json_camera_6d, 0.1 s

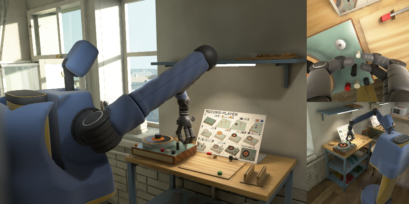R 193 254 1731, 3 99 16, 47 12 -87, 14, tips 0 -19 159, 15 18 160, -15 17 160. Base. Camera 623, -3 -99 -15
{"arm": {"position": [0.193, 0.254, 1.731], "rotation": [0.882, -0.104, 0.460, 0.471, 0.123, -0.874], "gripper": 0.014, "thumb": [0.000, -0.019, 0.159], "index": [0.015, 0.018, 0.160], "middle": [-0.015, 0.017, 0.160]}, "base": [0.000, 0.000, 0.000]}

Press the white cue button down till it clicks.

{"arm": {"position": [0.194, 0.246, 1.729], "rotation": [0.882, -0.104, 0.460, 0.471, 0.121, -0.874], "gripper": 0.014, "thumb": [0.000, -0.020, 0.159], "index": [0.015, 0.018, 0.161], "middle": [-0.015, 0.018, 0.160]}, "base": [0.000, 0.000, 0.000]}
